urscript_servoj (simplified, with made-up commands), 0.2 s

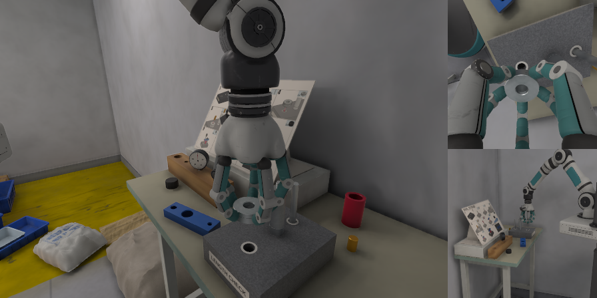R joints 7 32 103 0 45 45, 595 -62 137, 1 0 -100, 62 -79 0, 44, tips 0 -30 146, 28 -9 146, 17 24 146, -18 25 146, -30 -10 147. Torso joints 719. Camera 470 -358 342, 26 91 -32, 96 -29 -2
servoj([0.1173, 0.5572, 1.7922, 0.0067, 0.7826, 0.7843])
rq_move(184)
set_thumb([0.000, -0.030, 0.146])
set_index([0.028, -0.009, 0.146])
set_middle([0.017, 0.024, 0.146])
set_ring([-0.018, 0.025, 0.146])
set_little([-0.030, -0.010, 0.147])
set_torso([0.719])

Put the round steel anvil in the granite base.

servoj([0.1214, 0.6072, 1.7896, 0.0005, 0.7398, 0.7874])
rq_move(207)
set_thumb([0.000, -0.014, 0.139])
set_index([0.009, -0.002, 0.136])
set_middle([0.003, 0.005, 0.135])
set_ring([-0.004, 0.006, 0.136])
set_little([-0.007, -0.002, 0.136])
